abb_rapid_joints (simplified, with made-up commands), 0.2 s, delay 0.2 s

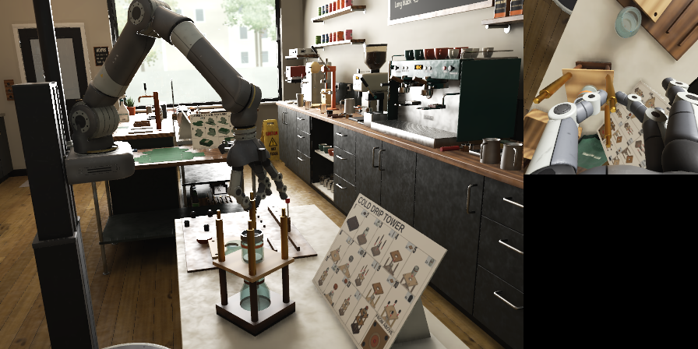R joints 40 36 -14 95 0 58 -103, 444 -440 1067, 5 2 -100, 90 44 6, 10, tips 0 -17 175, 30 95 176, 0 17 178, -30 94 176. Torso joints 886. Base. Camera 119 -1527 1427, 30 92 -25, 95 -32 -4
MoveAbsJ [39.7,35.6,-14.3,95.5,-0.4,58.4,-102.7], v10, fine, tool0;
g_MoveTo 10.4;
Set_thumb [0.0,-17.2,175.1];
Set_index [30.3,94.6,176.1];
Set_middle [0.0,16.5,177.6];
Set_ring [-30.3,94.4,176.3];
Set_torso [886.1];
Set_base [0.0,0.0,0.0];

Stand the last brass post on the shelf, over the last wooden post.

MoveAbsJ [40.8,36.1,-13.6,96.1,1.1,56.8,-103.6], v30, fine, tool0;
g_MoveTo 0.0;
Set_thumb [0.0,10.9,160.4];
Set_middle [0.0,-25.5,152.6];
Set_ring [-30.3,94.1,176.4];
